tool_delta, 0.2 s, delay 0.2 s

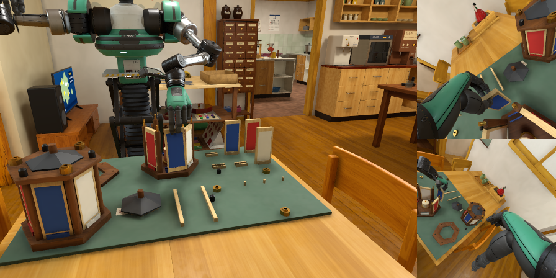R -580 -90 918, 1 100 0, 55 -1 -83, 96, tips 15 -12 123, 21 106 124, 4 106 125, -13 107 122, -28 104 102. L -114 269 842, -3 100 2, -23 -2 97, 7, tips 16 -39 124, 22 -62 124, 4 -60 122, -10 -40 66, -21 -39 60. Base. Camera 468, 0 34 94, 100 0 0

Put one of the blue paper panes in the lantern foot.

R500500500 L507514504499500500493t500486495i499505498m500507497r500500500l500500500 B500500500
